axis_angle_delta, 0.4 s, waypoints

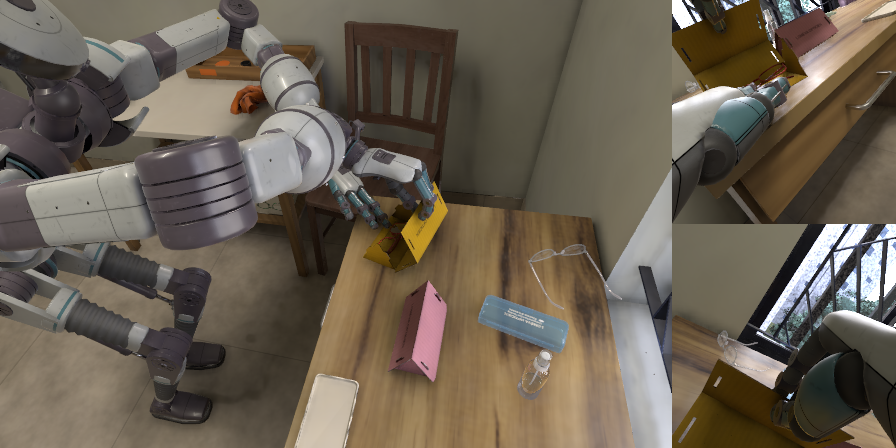R 830 12 888, 41 -20 -89, 80 -40 45, 0, tips 22 49 153, 30 66 155, 6 67 154. L 656 157 707, 6 -33 -94, -71 65 -27, 35, tips 73 -128 91, 37 -178 119, 6 -190 125. Base. Camera 766 -667 1548, -12 69 -71, 99 8 -10

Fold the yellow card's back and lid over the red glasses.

right position: -2.9 1.6 0.1; rotation: -0.46 -0.89 0.00 11.2; thumb: 0.1 0.8 -0.3; index: 0.0 -0.5 -0.2; middle: 0.0 -0.2 -0.1
left position: -0.3 0.2 -1.1; rotation: 0.51 0.85 0.11 4.2; gripper: 2.0; thumb: 0.0 0.0 0.0; index: 0.0 0.1 0.0; middle: -0.4 2.1 2.0
